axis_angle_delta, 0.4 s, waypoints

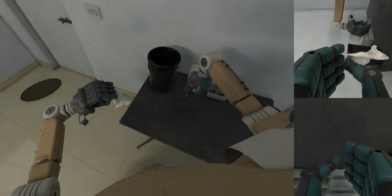R 459 -479 836, 4 -1 -100, 68 73 2, 7, tips 0 -18 179, 43 14 184, 14 14 184, -14 14 184, -43 14 184. L 517 1 993, 7 -99 11, -2 -12 -99, 0, tips 0 11 179, 43 -7 184, 14 -7 184, -14 -6 183, -43 -6 183. Camera 88 -29 1488, 55 -20 -81, -35 -94 0

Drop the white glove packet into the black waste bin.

right position: -1.3 3.4 1.9; rotation: -0.20 -0.44 0.88 14.8; gripper: 5.2; thumb: 0.0 -2.2 0.0; index: 0.0 2.1 -0.1; middle: 0.0 2.3 -0.1; ring: 0.0 2.3 -0.1; little: 0.0 2.1 -0.1
left position: -0.7 -1.1 0.1; rotation: 0.13 0.99 -0.05 0.4; thumb: 0.0 -2.5 -1.4; index: 0.0 1.1 -0.6; middle: 0.0 1.1 -0.6; ring: 0.0 1.1 -0.6; little: 0.0 1.1 -0.6
